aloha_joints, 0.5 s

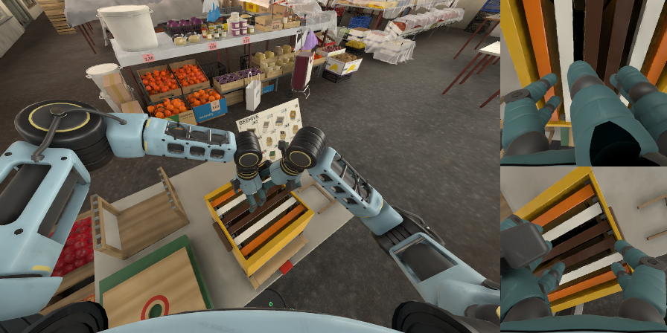R joints 38 27 -43 121 46 -109 142, 435 -84 1065, 23 16 -96, 16 -98 -12, 84, tips 19 -50 131, 19 50 131, -19 50 131, -19 -37 133. L joints 98 16 -111 100 95 -70 118, 415 5 1021, 0 -1 -100, -80 -60 0, 71, tips 18 43 132, 19 -44 132, -19 -44 131, -19 44 131. Torso joints 824. Base. Head 0 50. Camera 132 -2 1520, 64 0 -77, 0 -100 0
[1.716, 0.285, -1.934, 1.740, 1.659, -1.224, 2.063, 0.63, 0.018, 0.043, 0.132, 0.019, -0.044, 0.132, -0.019, -0.044, 0.131, -0.019, 0.044, 0.131, 0.668, 0.471, -0.745, 2.112, 0.804, -1.897, 2.475, 0.76, 0.019, -0.050, 0.131, 0.019, 0.050, 0.131, -0.019, 0.050, 0.131, -0.019, -0.037, 0.133, 0.824, 0.000, 0.000, 0.000, 0.000, 0.873]

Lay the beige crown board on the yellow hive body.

[1.706, 0.322, -1.921, 1.768, 1.643, -1.227, 2.068, 0.68, 0.018, 0.047, 0.130, 0.019, -0.044, 0.131, -0.019, -0.044, 0.131, -0.019, 0.044, 0.130, 0.674, 0.447, -0.751, 2.100, 0.803, -1.905, 2.487, 0.76, 0.019, -0.051, 0.131, 0.019, 0.051, 0.131, -0.019, 0.051, 0.131, -0.019, -0.063, 0.127, 0.824, 0.000, 0.000, 0.000, 0.000, 0.873]
